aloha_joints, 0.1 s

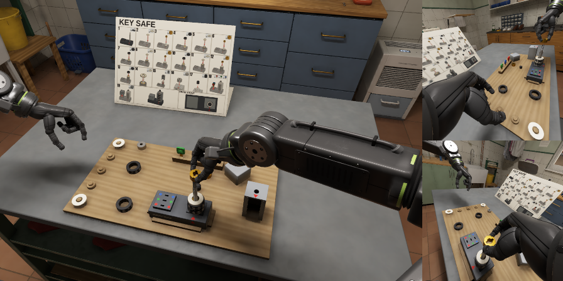R joints 109 50 -111 119 97 -34 41, 452 -46 176, -26 37 -89, 82 57 0, 10, tips 13 24 104, 13 56 105, 6 38 53, -8 36 47, -18 35 43. L joints 96 69 -105 84 139 -60 -28, 509 297 140, -33 -42 -85, -79 62 0, 28, tips 13 -11 104, 13 -67 106, 5 -37 62, -8 -34 55, -18 -33 50. Torso joints 723. Base. Camera 82 -174 638, 70 18 -69, 24 -97 -1
[1.680, 1.197, -1.839, 1.475, 2.432, -1.049, -0.492, 0.35, 0.013, -0.011, 0.104, 0.013, -0.067, 0.106, 0.005, -0.037, 0.062, -0.008, -0.034, 0.055, -0.018, -0.033, 0.050, 1.901, 0.872, -1.939, 2.081, 1.689, -0.595, 0.712, 0.12, 0.013, 0.024, 0.104, 0.013, 0.056, 0.105, 0.006, 0.038, 0.053, -0.008, 0.036, 0.047, -0.018, 0.035, 0.043, 0.723, 0.000, 0.000, 0.000]

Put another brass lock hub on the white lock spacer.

[1.680, 1.198, -1.839, 1.476, 2.432, -1.049, -0.492, 0.35, 0.013, -0.011, 0.104, 0.013, -0.067, 0.106, 0.005, -0.037, 0.062, -0.008, -0.034, 0.055, -0.018, -0.033, 0.050, 1.886, 0.860, -1.933, 2.070, 1.697, -0.585, 0.689, 0.00, 0.014, 0.039, 0.100, 0.015, 0.042, 0.101, 0.006, 0.038, 0.052, -0.008, 0.036, 0.046, -0.018, 0.035, 0.043, 0.723, 0.000, 0.000, 0.000]
